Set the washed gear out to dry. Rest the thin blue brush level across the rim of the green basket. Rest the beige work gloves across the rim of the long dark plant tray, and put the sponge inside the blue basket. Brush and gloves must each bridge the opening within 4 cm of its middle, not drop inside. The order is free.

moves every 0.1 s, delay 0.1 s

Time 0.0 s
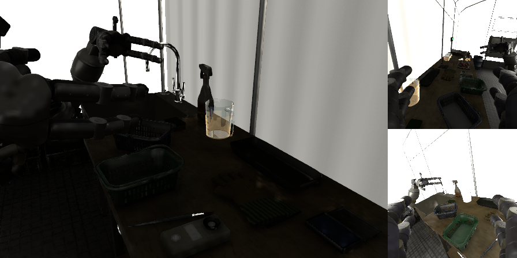C522 R444534383527512595593523471202t529383735i529616735m471616735r471384735e365622270 L437539546560512421421492439202t529617735i529383734m471383734r471617734e325629625

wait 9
Rt500501500i500499500m500499500r500501500
R503503501498501502500t500512500i500488500m500488500r500512500
R506507503495503504500
R509511505492504506500t500510499i500489499m500489499r500511499
R511514506490505508500t500506499i500490499m500490499r500510499
R514516506489507509500t500505500i500489500m500489500r500511500
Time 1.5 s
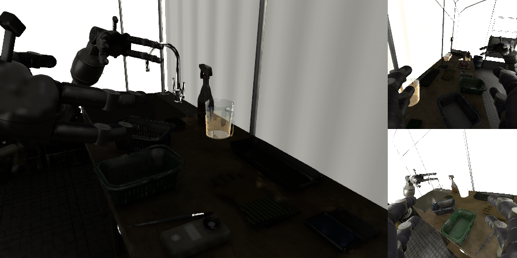C522 R448538385530522593590527465180t529397734i529602735m471602735r471398735e366617268 L437539546560512421421492439202t529617735i529383734m471383734r471617734e325629625

R516518507487508509500t500506500i500488500m500488500r500512500
R517519507486508510500t500508500i500488500m500488500r500512500
R517518508486508510500t500508500i500488500m500488500r500512500
R516518508486508510500t500508500i500488500m500488500r500512500
R516519508486508510500t500508500i500488500m500488500r500512500
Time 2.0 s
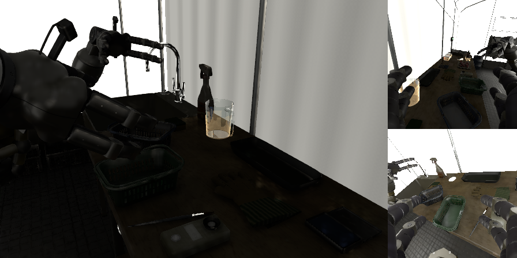C522 R457549388535548580578532446150t529408734i529583734m471583734r471417734e371599266 L437539546560512421421492439202t529617735i529383734m471383734r471617734e325629625

R517519508486508510500t500509500i500488500m500488500r500512500
R517519508486508510500t500510500i500488500m500488500r500512500
R517519508486508510500t500510500i500488500m500488500r500512500
R517519509486508510500t500510500i500488500m500488500r500512500
R518520509486508510500t500510500i500488500m500488500r500512500
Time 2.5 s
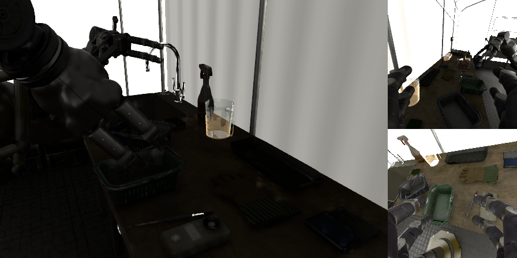C522 R466561392532573560562531429116t529423734i529565734m471565734r471435734e379579273 L437539546560512421421492439202t529617735i529383734m471383734r471617734e325629625

R518520509486508510500t500510500i500488500m500488500r500512500
R518520510486508509500t500512500i500488498m500488498r500512498
R518519510486508509500t500512500i500488490m500488490r500512490
R518519510486508509500t500512500i500489484m500489484r500511484
R518520510486508509500t500512500i500488480m500488480r500512480e515469539
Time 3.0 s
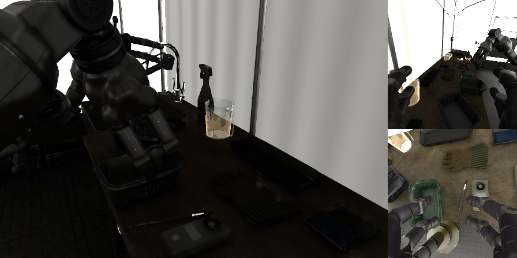C522 R476573395522591536546523414078t529441734i529545728m471545728r471455728e390562289 L437539546560512421421492439202t529617735i529383734m471383734r471617734e325629625

R517521510486507509500t500512492i500489486m500489486r500511486e511463539
R518521510486507509500t500512485i500490492m500490492r500510492e510459545
R519522510486508509500t500511480i500491498m500491498r500509498e509466550
R518526510487508508500t500512484i500487499m500487499r500513499e510472553
R514533508489506505500t500509491i500489500m500489500r500511500e507486540
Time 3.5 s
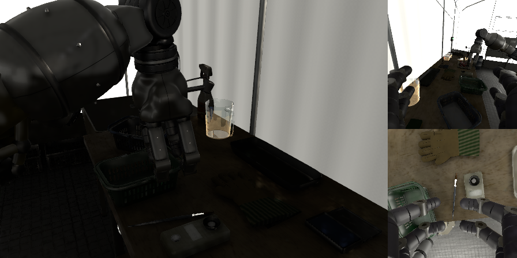C522 R485586399505599510530508405041t529462716i529528711m471528711r471472711e397543315 L438539546560512421422492439202t529617735i529383734m471383734r471617734e325629625

R510540505492504503500t500507497i500495500m500495500r500505500e507502526
R506539502496502501500t500507499i500497500m500497500r500503500
R502531501t500508500i500499500m500499500r500501500
R499515501t500503498i500494497m500494497r500506497
R499504501t500504500i500499500m500499500r500501500
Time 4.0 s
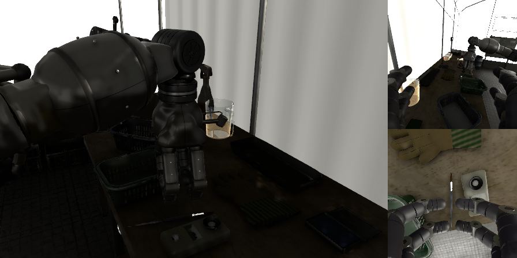C522 R488604400499600500525500403019t529475711i529519710m471519710r471481710e401545327 L438539546560512421421492439202t529617735i529383734m471383734r471617734e325629625

Rt500505501
Rt500505501
R500501500t500502499i500496499m500496499r500504499
R501505502500497500500t500505499i500496500m500496500r500504500
R502509503500494500500t500505500i500496500m500496500r500504500
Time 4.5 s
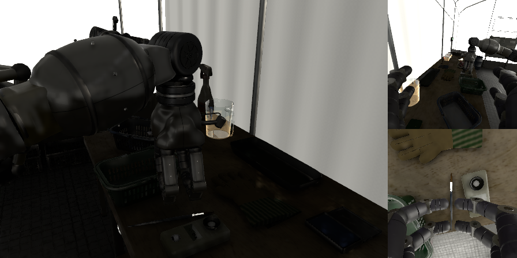C522 R488605401500600500525500403010t529480710i529516710m471516710r471484710e400545326 L437539546560512421421492439202t529617735i529383734m471383734r471617734e325629625

R503515505500491500500i500496501m500496501r500504501
R503519506500489499500t500504501i500496501m500496501r500504501
R504521507500488499500t500504500i500495500m500495500r500504500
R504522507500488500500t500504500i500497500r500503500
R503521506500491500500t500500499i500498499m500498499r500502499
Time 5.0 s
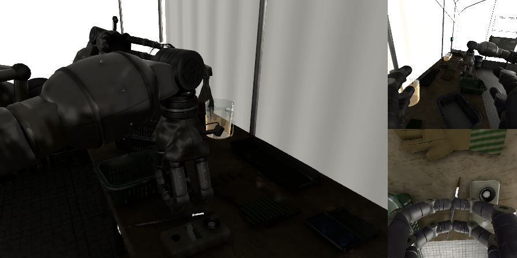C522 R490614404500600500544500410000t529488711i529511711m471511711r471488711e402550327 L437539546560512421421492439202t529617735i529383734m471383734r471617734e325629625

R501519504500495499500t500501499i500496498m500496498r500504498
R500514502t500502499
R500510501r500504498
R500506501t500502499r500504498
R500505500
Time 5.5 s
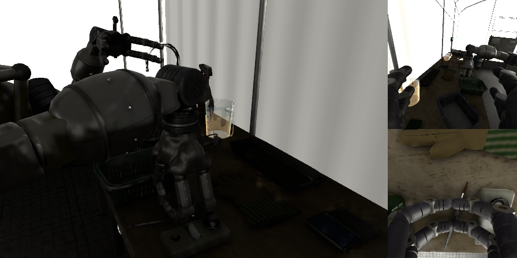C522 R491623406500600500550500413000t529488711i529510711m471511711r471489711e403555328 L437539546560512421421492439202t529617735i529383734m471383734r471617734e325629625

R500503500m500497498
Rt500501499i500498499r500503498
hold
hold
R499500495501504500500t500500499i500500499m500499499r500501499
R498500491501508501500t500495499i500506499m500506499r500495499
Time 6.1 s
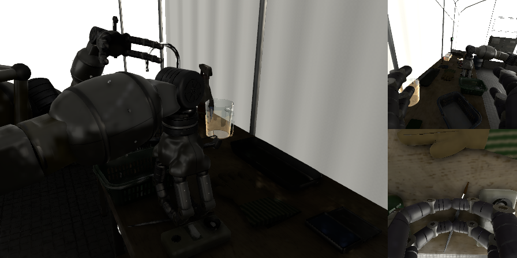C522 R490624406501600500549500413000t529487710i529510711m471510711r471489711e403556328 L437539546560512421421492439202t529617735i529383734m471383734r471617734e325629625

R498500489500510501500t500489501i500513500m500513500r500488500
R498500490500510501500t500489500i500514500m500514500r500487500
R497499490500510500500i500512501
R497500490500509500500t500498500i500508501m500504500
R496501496500507501500
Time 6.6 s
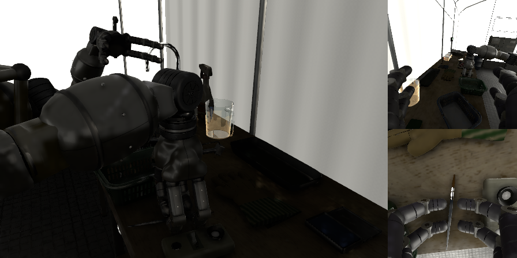C522 R489623400500600500532500405024t529475710i529525710m471525710r471476710e402555323 L437539546560512421421492439202t529617735i529383734m471383734r471617734e325629625

R495503503500506501500
R495503506500505500500i500499500m500499500r500501500
R495502505500504500500i500497500
R496501503
hold
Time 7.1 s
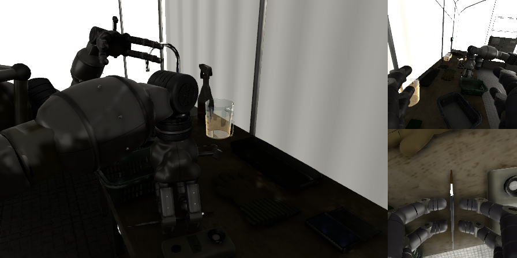C522 R486624401500600500522500402025t529475711i529526711m471524710r471476710e401556321 L437539546560512421421492439202t529617735i529383734m471383734r471617734e325629625

Ri500499500
hold
R500501500
R500503500
R501505500
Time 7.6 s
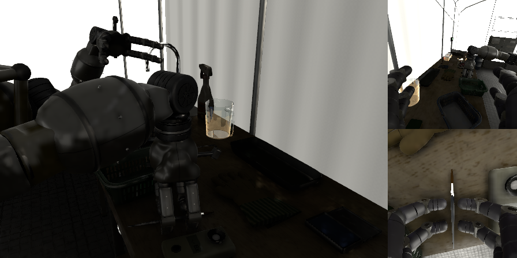C522 R486625401500600500522500403024t529476711i529525711m471524710r471476710e401556321 L437539546560512421421492439202t529617735i529383734m471383734r471617734e325629625

R501505500
R500505500
R500500500
hold
hold
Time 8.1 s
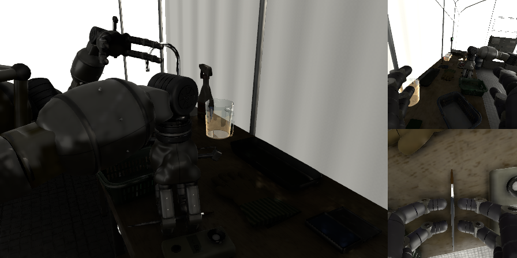C522 R487626401500600500522500403023t529476711i529524711m471524710r471476710e402556321 L437539546560512421421492439202t529617735i529383734m471383734r471617734e325629625

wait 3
Rt500505500i500495500m500495500r500505500
hold
R500501500i500495500m500495500r500505500
Rt500503500i500495500m500495500r500505500
Rt500503500i500495500m500495500r500505500
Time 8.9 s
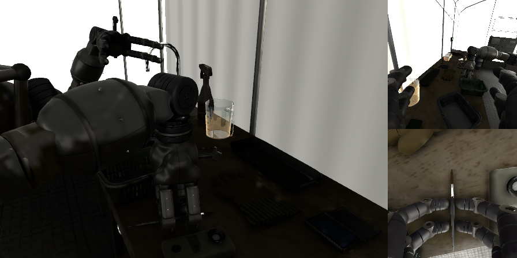C522 R486626401500600500522500403014t529480710i529520710m471520710r471480710e402557321 L437539546560512421421492439202t529617735i529383734m471383734r471617734e325629625

Rt500503500i500495500m500495500r500505500
Rt500504500i500495500m500495500r500505500
Rt500504500i500495500m500495500r500505500
R500502500t500504500i500495500m500495500r500505500
Rt500500499i500499499m500499499r500501499
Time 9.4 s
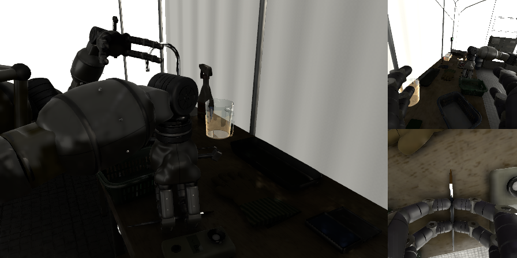C522 R486626401500600500522500403003t529485711i529513711m471513711r471487711e402557321 L437539546560512421421492439202t529617735i529383734m471383734r471617734e325629625

R500502500t500501498i500496497m500496497r500504497
R500501500
hold
R500501500i500497499
hold
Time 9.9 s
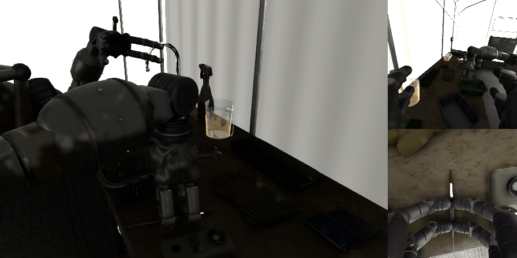C522 R486626401500600500522500403001t529485710i529512709m471512710r471488710e402557321 L437539546560512421421492439202t529617735i529383734m471383734r471617734e325629625

Ri500498499
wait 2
R500497500
R500493500
R500490500
R500488500
R500481500
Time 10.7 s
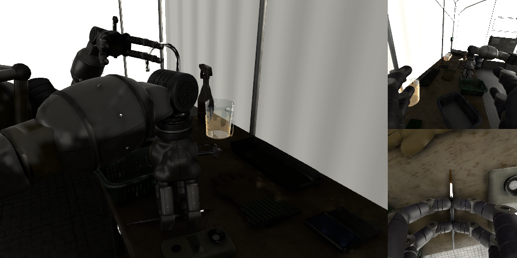C522 R486623401500600500522500403001t529485710i529512710m471512710r471488710e401555321 L437539546560512421421492439202t529617735i529383734m471383734r471617734e325629625

R500473500
R500462501
R500455501500501501500
R497453504500504500500
R492459508501508500500
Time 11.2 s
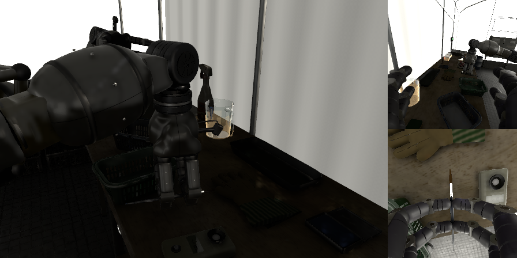C522 R487606401500600501522501402001t529485710i529512710m471512710r471488710e400546324 L437539546560512421421492439202t529617735i529383734m471383734r471617734e325629625

R488475513501513499500
R485492516502517499500
R483501518503518499500t500501500
R483501517503518500500
R483500518503517500500
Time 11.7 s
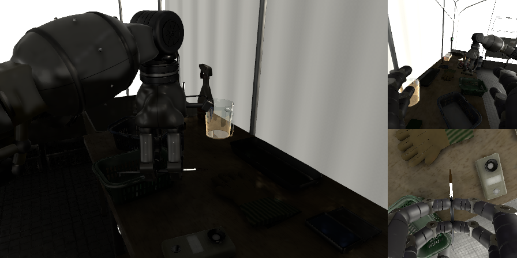C522 R480595409503600504496504400001t529485710i529512710m471512710r471488710e398540323 L438539546560512421421492439202t529617735i529383734m471383734r471617734e325629625

R483500519504518500500
R482499518504518500500
R482499517504518500500
R483500518504517500500
R483500518503517500500
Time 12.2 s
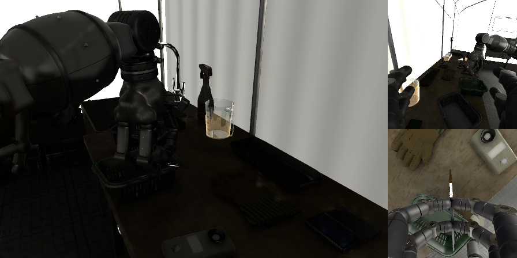C522 R470594419507599508462510408001t529485710i529512710m471512710r471488710e397538320 L437539546560512421421492439202t529617735i529383734m471383734r471617734e325629625

R483500518503518500500
R482500519503517500500
R483500518504517500500
R483499518504517499500
R484500517503516499500
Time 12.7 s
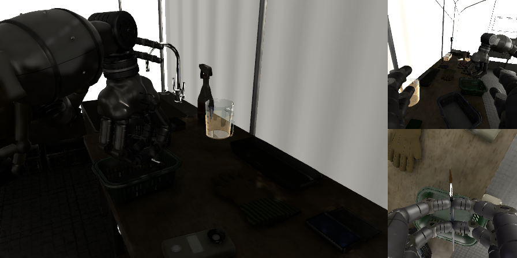C522 R461594429512599509433515427001t529485710i529512710m471512710r471488710e396534320 L437539546560512421421492439202t529617735i529383734m471383734r471617734e325629625

R485502515503514500500
R491510510503509501500
R496515504501504501500
R499512502501501501500
hold
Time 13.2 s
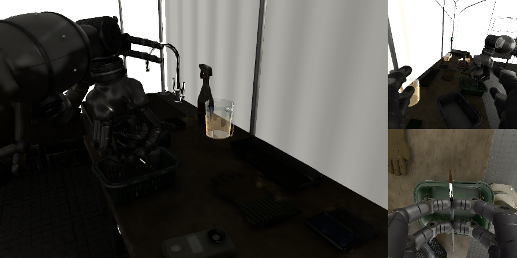C522 R455598436516598510419519445001t529485710i529512710m471512710r471488710e395533320 L437539546560512421421492439202t529617735i529383734m471383734r471617734e325629625

hold
R500500499
hold
hold
R500506500
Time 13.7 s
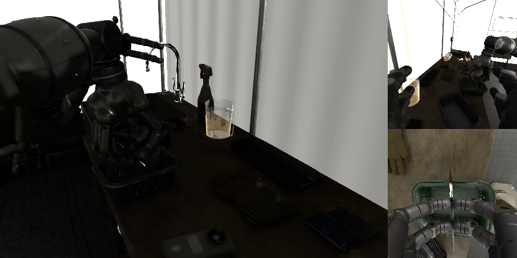C522 R455599436515598511419519445001t529485710i529512710m471512710r471488710e396534320 L437539546560512421421492439202t529617735i529383734m471383734r471617734e325629625

R500513500
R500515500
R499512500
R499508500
R500506500r500504497
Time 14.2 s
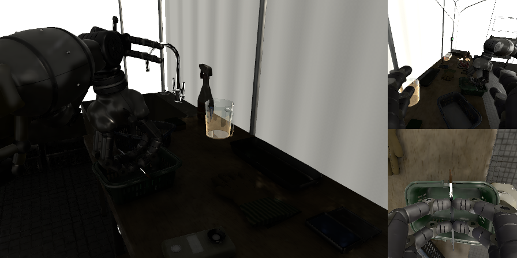C522 R455605436515598511419519444001t529485710i529512710m471512710r471488710e396537319 L437539546560512421421492439202t529617735i529383734m471383734r471617734e325629625

hold
R500501500i500498499
hold
hold
Ri500499500m500497499r500503499 L503503501501498502500t500494500i500506500m500506500r500494500e501499501
Rt500501500m500499500r500501500 L506505502501495505500t500488500i500512500m500512500r500488500e502497502
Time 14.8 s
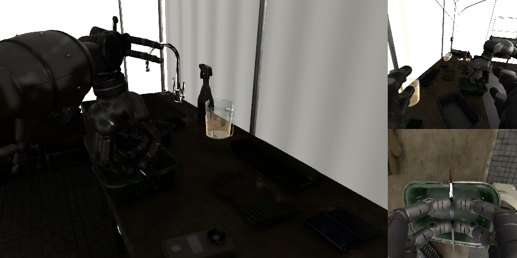C522 R455606436515598511419519445001t529485710i529512710m471512710r471487710e396537319 L438539546561512421422492438202t529617735i529383735m471383735r471617735e325629625

Rt500499500i500501500m500501500r500499500 L509508503502492507500t500489500i500512500m500512500r500488500e502493504
R500499500t500496500i500503500m500503500r500497500 L511511504503490509500t500491500i500511500m500511500r500489500e494484506
R500492500t500494500i500506500m500506500r500494500 L513513505503489511500t500494500i500511500m500511500r500489500e492477507
R500481500t500490500i500512500m500512500r500488500 L515513505503487513500t500495500i500511500m500511500r500489500e501478509
R499470498500500499500t500493500 L515513506503486513500t500494500i500511500m500511500r500489500e502474510
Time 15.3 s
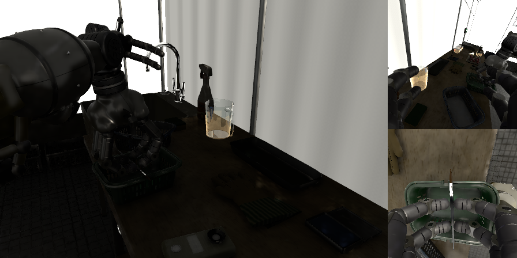C522 R455604436515598511419519445010t529481710i529516710m471516710r471483710e396537319 L444546549570526433436482426172t529600735i529403735m471403735r471597735e323623627

R497463494499499499500i500507501m500507501 L516514505504486513500t500493500i500511500m500511500r500489500
R489463482499496498500r500498501 L515513505504487512500t500492500i500511500m500511500r500489500
R482465470499494496500 L516514505504487512500t500492500i500511500m500511500r500489500
R478470462498493495500 L516514504504487512500t500491500i500511500m500511500r500489500
R477472461498492496500 L516514504504487512500t500491500i500511500m500511500r500489500
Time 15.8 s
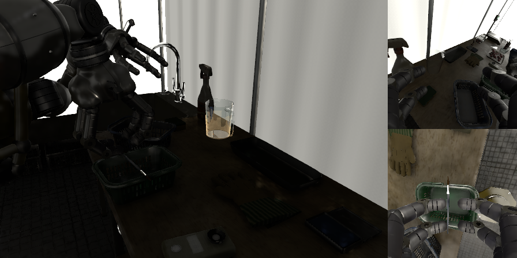C522 R449584426520597511424523439025t529475710i529525711m471525711r471475711e391527312 L453554553575548454462474411143t529588735i529420735m471420735r471580735e322603633

R477472460497492496500 L517515505504487512500t500491500i500505500m500505500r500495500
R477472459497492497500 L517514505504487512500t500491500i500505500m500505500r500496500
R477474460497492497500 L516513505504487512500t500490500
R478474461497492497500 L518514505504487512500t500500499i500505500m500505500r500495500
R478474462497492497500 L518515505504486513500t500493500i500516499m500516499r500483499e532456505
